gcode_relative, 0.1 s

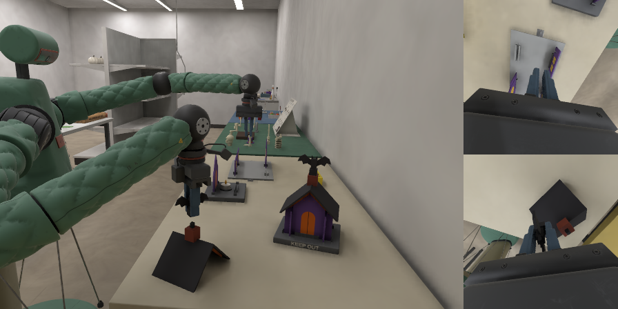R 491 -618 121, 1 1 -100, 16 -99 -1, 19. L 888 -73 196, 0 0 -100, -90 44 0, 8. Camera 306 -1328 435, 36 90 -24, 93 -37 2

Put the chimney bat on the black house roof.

T1 G91 G1 X-2.2 Y-7.5 Z6.2 A0.1 B-0.1 C4.3 S9.5
T2 G91 G1 X17.9 Y13.6 Z-2.6 A0.0 B0.0 C0.0 S9.2
